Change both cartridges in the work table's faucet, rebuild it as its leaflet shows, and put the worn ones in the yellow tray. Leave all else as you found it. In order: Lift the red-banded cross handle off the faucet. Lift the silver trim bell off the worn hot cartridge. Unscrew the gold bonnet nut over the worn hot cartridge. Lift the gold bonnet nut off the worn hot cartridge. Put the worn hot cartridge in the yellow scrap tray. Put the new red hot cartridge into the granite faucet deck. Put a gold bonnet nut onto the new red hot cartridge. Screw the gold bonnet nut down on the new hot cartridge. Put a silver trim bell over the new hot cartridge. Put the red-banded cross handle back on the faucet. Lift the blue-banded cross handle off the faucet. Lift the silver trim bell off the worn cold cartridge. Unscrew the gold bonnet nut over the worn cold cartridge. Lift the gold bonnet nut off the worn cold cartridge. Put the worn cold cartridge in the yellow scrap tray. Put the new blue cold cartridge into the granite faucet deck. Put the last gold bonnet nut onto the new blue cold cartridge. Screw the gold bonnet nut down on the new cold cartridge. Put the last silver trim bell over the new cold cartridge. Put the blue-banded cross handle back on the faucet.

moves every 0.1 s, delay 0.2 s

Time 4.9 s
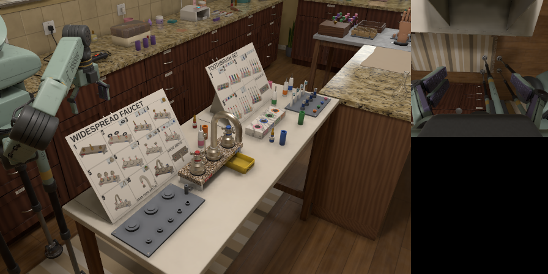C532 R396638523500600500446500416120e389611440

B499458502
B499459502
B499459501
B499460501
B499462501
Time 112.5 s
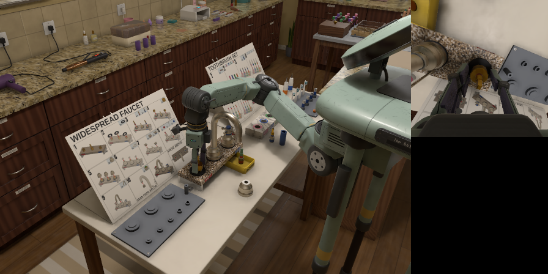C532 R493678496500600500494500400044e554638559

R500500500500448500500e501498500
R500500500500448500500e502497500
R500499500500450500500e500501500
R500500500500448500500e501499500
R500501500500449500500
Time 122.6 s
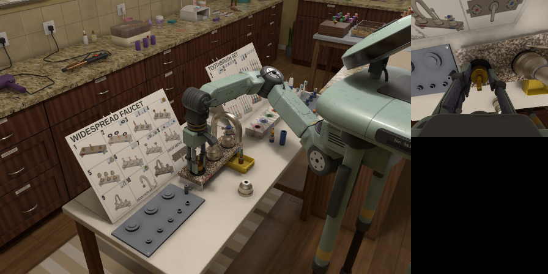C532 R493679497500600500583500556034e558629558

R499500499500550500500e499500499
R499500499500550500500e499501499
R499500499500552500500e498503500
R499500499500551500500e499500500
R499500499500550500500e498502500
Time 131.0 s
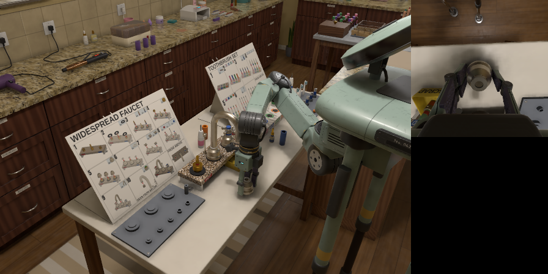C532 R534690483500600500440500420052e568638566

R496458499e499485494
R493459499e497483491
R488459498e494482489
R483465498e491485488
R480476498
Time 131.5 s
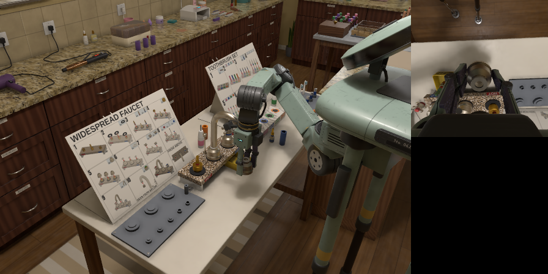C532 R531665482500600500440500420052e567627562

R475486498
R469494498
R464498501
R460499507
R460500515
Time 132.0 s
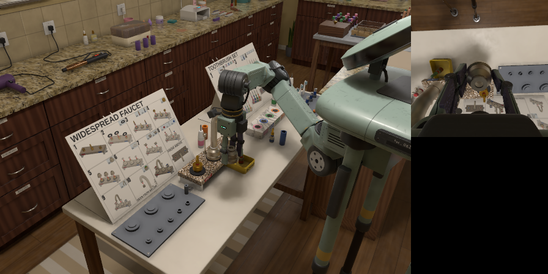C532 R515658482501600500440500420052e560623556

R462501522e491509500
R466503525e493511502
R472507524
R478511520
R487516512
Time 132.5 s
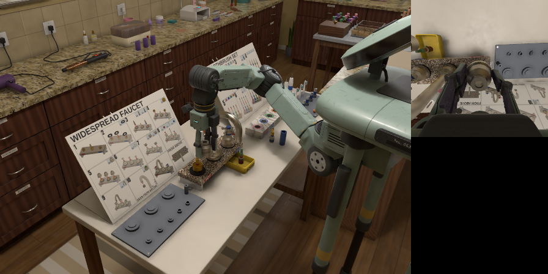C532 R497659492501600500440500420052e555627555

R494517506
R498515503
R500510501
hold
hold
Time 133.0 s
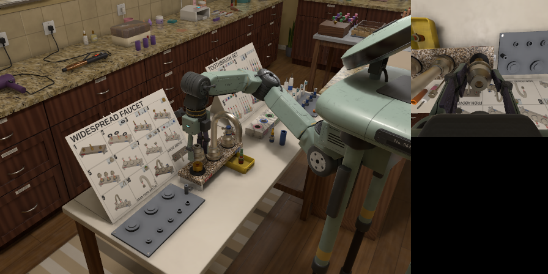C532 R492667496500600500440500420052e555632557

hold
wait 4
R500501500
R501503500
R501505500
R501505500
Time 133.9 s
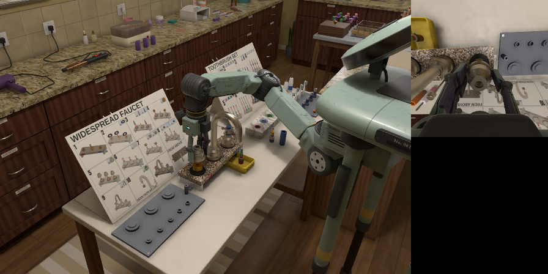C532 R492668496500600500440500420052e555632557

R500504500
R500504500
R500505500
R500505500
R500505500
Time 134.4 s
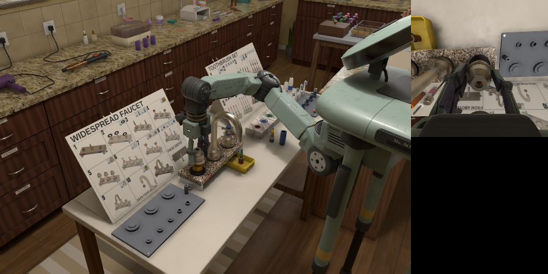C532 R493671497500600500440500420052e555633558

R500505500
R500504500
R500504500
R500504500
R500503500
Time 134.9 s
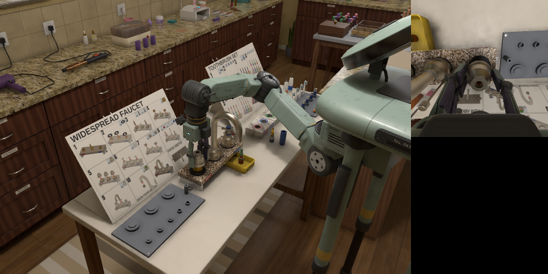C532 R493673497500600500440500420052e555635558

R500502500
R500502500
R500502500
R500503500
R500505500
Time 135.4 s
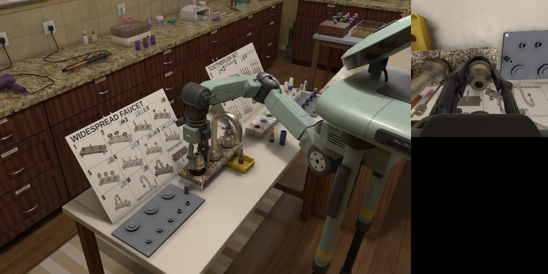C532 R493675497500600500440500420052e555635558

R500500500
hold
hold
hold
R500499500
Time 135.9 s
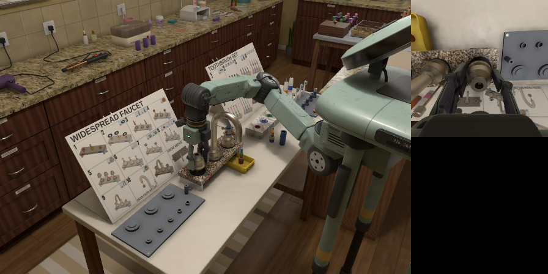C532 R493675497500600500440500420052e555635559

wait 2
R500500500
R500502500
hold
R500502500
R500502500
R500502500
